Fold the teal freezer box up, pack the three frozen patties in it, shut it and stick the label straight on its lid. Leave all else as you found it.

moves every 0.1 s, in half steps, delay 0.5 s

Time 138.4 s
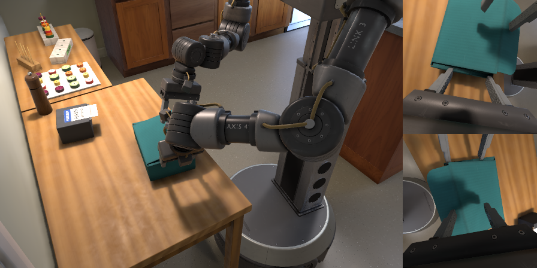C541 R475649443476593471411467467064e525614523 L479659412483588545594500535075e543585354

R530508513497498499500
R535512516497498499500
R532514513497498497500
R522518509497498497500
R510518505497498497500
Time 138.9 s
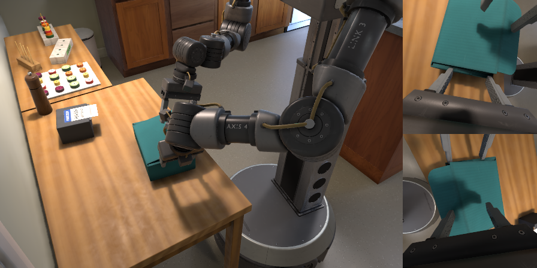C541 R477649444476592470412467467074e527615525 L479659412483588545594500535075e543585354

R503514501497498499500
R498510501
hold
hold
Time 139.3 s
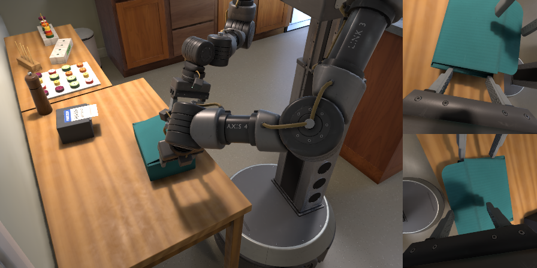C541 R484651447477592468412467467074e533615529 L479659412483588545594500535075e543585354

hold
R485498494499500503500
R476494491499500509500
R473494490496500514500
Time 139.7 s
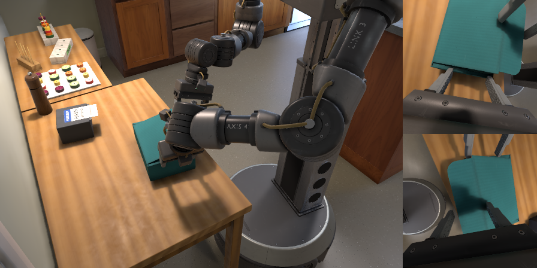C541 R485653447478591466412466466074e538615528 L479659412483588545594500535075e543585355

R477496493494502519500
R481496494492502522500e468500530
R478496492492500522500e466498524
R468498487496500518500
R457500485498502511500
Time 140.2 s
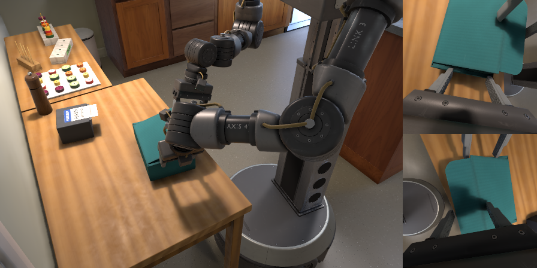C541 R483652446475590465414463466074e534615530 L479659412483588545594500535075e543585355

R447502480503502497500
R447510480511502482500
R454512484513502475500
R466514488511500477500
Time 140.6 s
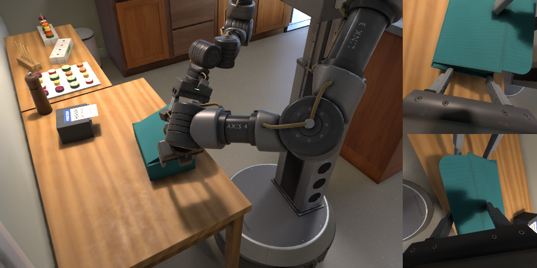C541 R479651445462584461420449469074e527615535 L479659412483588545594500535075e543585354

R478516492507500483500
hold
R486520496
hold
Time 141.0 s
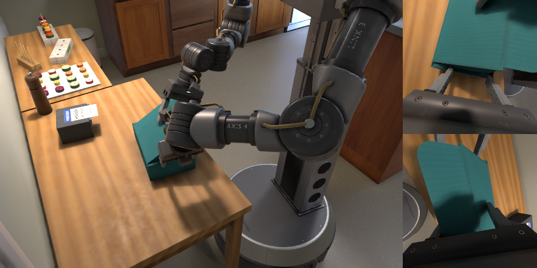C541 R471651442464587465418453468075e527615525 L479659412483588545594500535075e543585355

hold
hold
R496518501509500489535
R506516506515502482500
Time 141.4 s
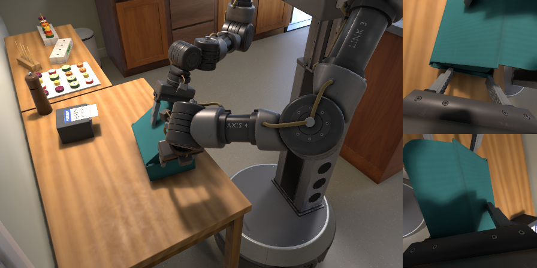C541 R469651441470590467415459467075e527614521 L479659412483588545594500535075e543585355

R519514513518504477500
R531510517518504477500
R540504518516502480500
R541506520515502482500
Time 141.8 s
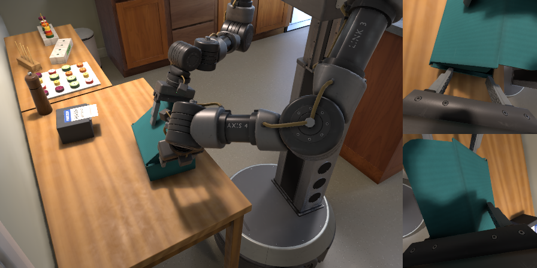C541 R469651441469589467415459467075e526614521 L479659412483588545594500535075e543585355

R529514516515502482500
R516518509516502484500
R498516501512502485500
R485510494507500489500
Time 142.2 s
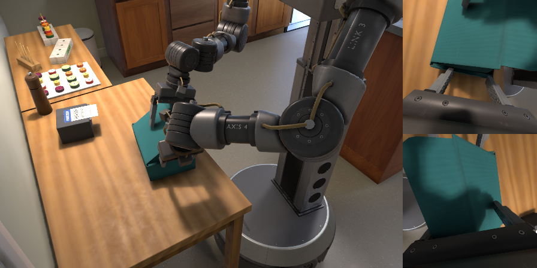C541 R473652444479595478410473465110e522614521 L479659412483588545594500535075e544585354

R483504493502500493500
hold
R493504498
hold
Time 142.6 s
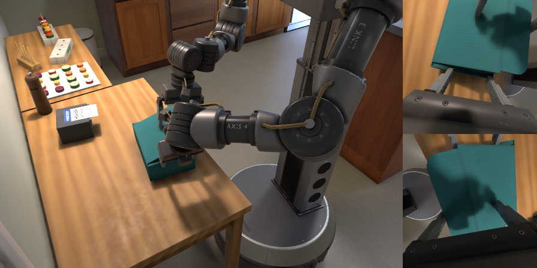C541 R479654446489599488408485464110e520613518 L479659412483588545594500535075e543585354

hold
R489504498
R484504495499500503500
R478502492499500504500
